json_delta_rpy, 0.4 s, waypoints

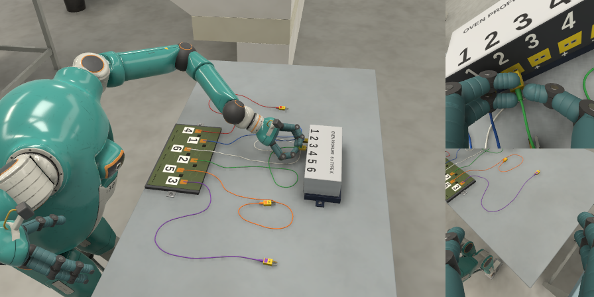R 185 -403 268, 63 43 -64, 54 -84 -3, 126, tips 0 -75 146, 12 74 147, -12 74 147. L 694 141 38, 85 -17 -50, -42 -79 -45, 4, tips 0 12 128, 12 -8 130, -12 -9 128. Base. Camera 508 -937 923, -4 78 -63, 100 1 -5

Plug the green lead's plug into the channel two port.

{"right": {"position": {"x": 1.8, "y": -0.4, "z": -0.5}, "rotation": {"roll": 0.0, "pitch": 0.1, "yaw": 0.0}}, "left": {"position": {"x": 10.5, "y": -0.8, "z": 2.2}, "rotation": {"roll": -0.2, "pitch": -0.3, "yaw": 0.0}, "grip": 0.01, "thumb": {"thumb_x": 0.0, "thumb_y": -2.4, "thumb_z": 0.1}, "index": {"index_x": 0.0, "index_y": -0.4, "index_z": -0.5}, "middle": {"middle_x": 0.0, "middle_y": 0.5, "middle_z": 1.5}}, "base": {"forward": 0.1, "left": -0.3, "turn_left": 0.0}}
